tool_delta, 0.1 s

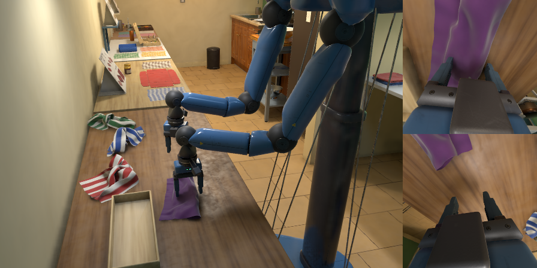R -114 653 1252, -1 100 0, -99 -1 15, 60. L -61 716 1041, 0 100 0, 98 0 21, 76. Base. Camera 1540, -1 42 91, 100 2 0

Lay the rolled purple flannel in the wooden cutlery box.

R500500500 L500500507500500500500 B500500500
